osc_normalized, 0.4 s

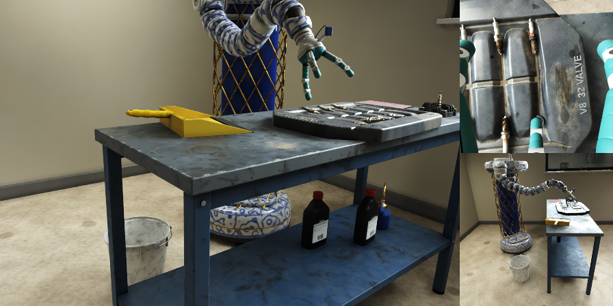R 948 314 943, 47 42 -78, 29 -90 -31, 142, tips 0 -82 147, 71 41 147, -71 41 147. Camera 2146 178 1031, -96 -12 -26, -13 99 3

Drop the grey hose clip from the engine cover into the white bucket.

[0.061, 0.016, -0.214, 0.010, -0.016, 0.014, -1.00, 0.000, 0.000, 0.000, 0.000, 0.000, 0.000, 0.000, 0.000, 0.000]
